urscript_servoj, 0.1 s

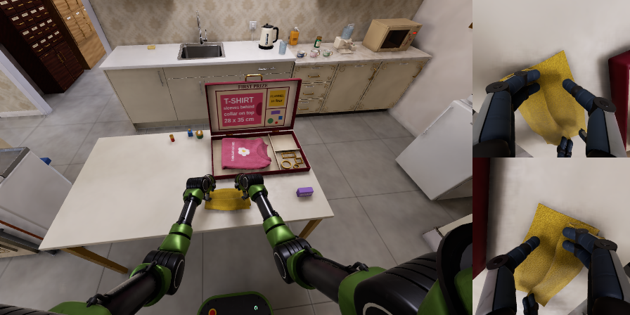R joints -11 17 67 15 -41 154, 637 -92 35, 9 0 -100, -88 -48 -7, 35, tips 0 -27 145, 12 26 147, -12 25 147. L joints -12 18 65 14 -40 157, 644 83 37, 9 0 -100, 88 -46 8, 35, tips 0 26 145, 12 -26 147, -12 -25 147. Torso joints 734. Base. Head -6 49. Camera 113 -8 937, 65 -7 -75, -10 -100 0
servoj([-0.1990, 0.2983, 1.1645, 0.2668, -0.7213, 2.6942]) # right
rq_move(185) # right
set_thumb([0.000, -0.027, 0.145]) # right
set_index([0.012, 0.026, 0.147]) # right
set_middle([-0.012, 0.025, 0.147]) # right
servoj([-0.2151, 0.3210, 1.1341, 0.2453, -0.6977, 2.7356]) # left
rq_move(185) # left
set_thumb([0.000, 0.026, 0.145]) # left
set_index([0.012, -0.026, 0.147]) # left
set_middle([-0.012, -0.025, 0.147]) # left
set_torso([0.734])
set_base([0.000, 0.000, 0.0000])
set_head([-0.0989, 0.8511])

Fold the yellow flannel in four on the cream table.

servoj([-0.1954, 0.3040, 1.1490, 0.2774, -0.6716, 2.6689]) # right
servoj([-0.2146, 0.3237, 1.1215, 0.2459, -0.6477, 2.7172]) # left
set_thumb([0.000, 0.027, 0.146]) # left
